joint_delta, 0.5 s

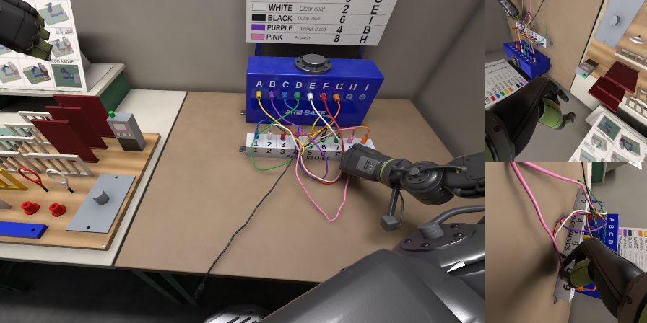R joints 24 116 -77 134 -37 -33 76, 315 -490 28, 41 -59 -70, 82 58 0, 0, tips 15 35 124, 16 57 126, 7 43 65, -10 41 57, -21 40 52. L joints 128 21 -125 57 -37 61 59, 664 136 333, 81 2 -59, 38 75 54, 14, tips 15 -26 124, 15 -68 126, 6 -43 74, -10 -40 66, -21 -39 60. Torso joints 389. Base. Head -26 49. Camera 92 -37 505, 59 -29 -75, -44 -90 0

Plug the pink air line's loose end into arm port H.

R653650521494474731592501t502513496i503484494m500501499r499501499l500501499 L500499500500500500500499t501501500i500500500m500500500r500500500l500500500 B500500500 E501500
